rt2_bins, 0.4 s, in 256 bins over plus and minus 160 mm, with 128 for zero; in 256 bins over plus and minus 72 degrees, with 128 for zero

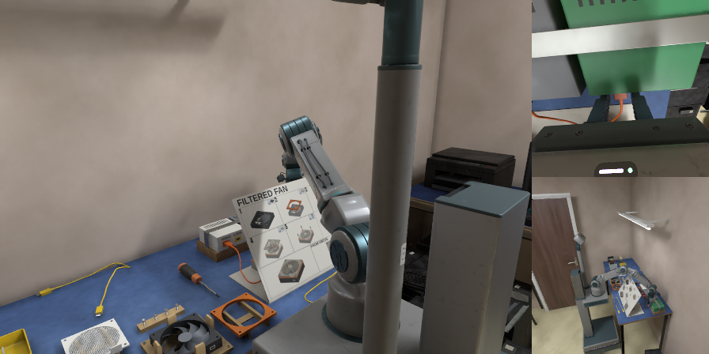R 582 -343 67, -12 1 -99, -1 -100 -1, 32. Base. Camera -327 591 612, 73 -62 -28, -66 -75 -3

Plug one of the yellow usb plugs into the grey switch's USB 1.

0 134 169 168 128 128 140 192 128 128 128
